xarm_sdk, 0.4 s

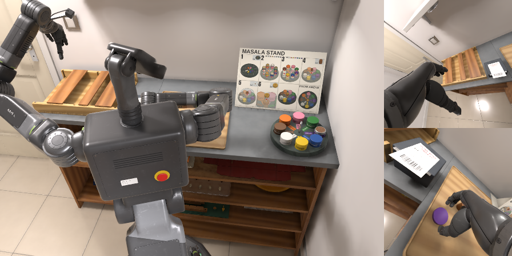R 460 -80 47, -3 0 -100, 93 -37 -3, 63, tips 15 8 124, 23 85 126, 7 86 125, -10 40 66, -21 39 59. L 494 245 465, 0 0 -100, -100 2 0, 96, tips 15 12 123, 21 -106 124, 4 -106 125, -13 -107 122, -28 -104 102. Base. Camera -759 -55 1053, 74 -12 -66, -20 -98 -5
right.set_servo_cartesian([460.2, -80.0, 46.8, -178.5, 0.4, 68.5])
right.set_gripper_position(554)
right.move_thumb(15.3, 7.7, 124.2)
right.move_index(23.4, 85.0, 125.6)
right.move_middle(6.6, 85.6, 124.9)
right.move_ring(-9.8, 39.8, 66.1)
right.move_little(-21.2, 39.1, 59.4)
left.set_servo_cartesian([494.4, 244.8, 464.7, -179.8, -0.1, -91.1])
left.set_gripper_position(850)
left.move_thumb(15.1, 12.0, 123.1)
left.move_index(21.1, -105.7, 124.2)
left.move_middle(4.0, -106.2, 125.3)
left.move_ring(-12.5, -106.9, 121.5)
left.move_little(-28.1, -104.4, 102.2)
base.move(0.0, 0.0, 0.0)

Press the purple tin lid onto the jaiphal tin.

right.set_servo_cartesian([461.0, -77.6, 44.1, -178.5, 0.1, 68.6])
right.set_gripper_position(552)
right.move_thumb(15.1, 7.5, 124.3)
right.move_middle(6.6, 85.7, 125.0)
right.move_ring(-9.8, 39.8, 65.8)
right.move_little(-21.0, 39.0, 59.4)
left.set_servo_cartesian([494.2, 244.0, 464.8, -179.8, -0.1, -91.1])
base.move(-0.1, 0.0, 0.0)
